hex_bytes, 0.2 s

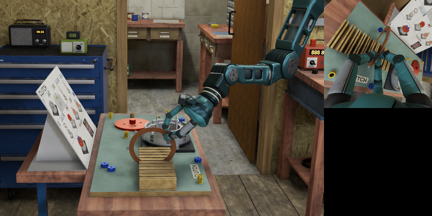R 26 458 1324, -72 69 11, -5 -21 98, 0, tips 0 -10 152, 6 3 152, -6 3 151. Base. Camera 597, 0 27 96, 100 -2 0

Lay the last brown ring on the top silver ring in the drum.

800800800800800800BBD80082A7D57D87EB7C88297DE7C9800800800
